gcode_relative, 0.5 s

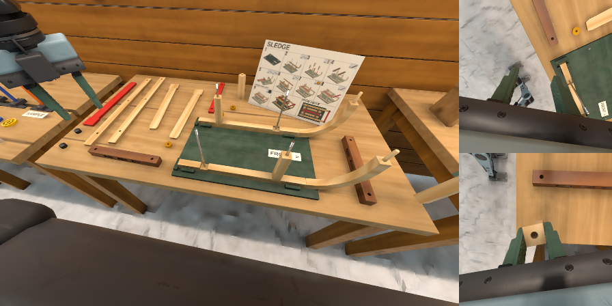R 479 -537 173, -8 36 -93, 97 23 0, 28. L 420 383 311, 0 0 -100, 77 -64 0, 52. Base. Head 10 52. Camera 197 13 516, 60 11 -79, 18 -98 0

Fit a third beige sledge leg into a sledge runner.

T1 G91 G1 X-4.1 Y48.6 Z109.3 A0.0 B0.2 C-3.6 S0.3
